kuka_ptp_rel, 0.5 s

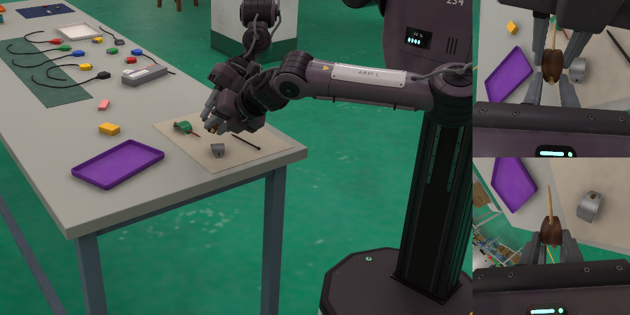R joints 5 107 -27 134 -26 -29 50, 469 -351 96, 68 -3 -73, -67 36 -65, 33. L joints 72 -9 -80 60 -45 -1 16, 489 -320 93, 4 -77 -64, -73 42 -54, 24. Torso joints 664. Camera 1278 529 655, -62 -61 -49, -71 71 1

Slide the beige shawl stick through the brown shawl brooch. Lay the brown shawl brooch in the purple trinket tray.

R: PTP_REL {A1 -0.15, A2 -0.42, A3 0.44, A4 -0.17, A5 -0.45, A6 -0.10, A7 -0.04}
R: GRIP(0.4)
L: PTP_REL {A1 0.54, A2 3.35, A3 0.35, A4 3.53, A5 -0.76, A6 0.40, A7 0.83}
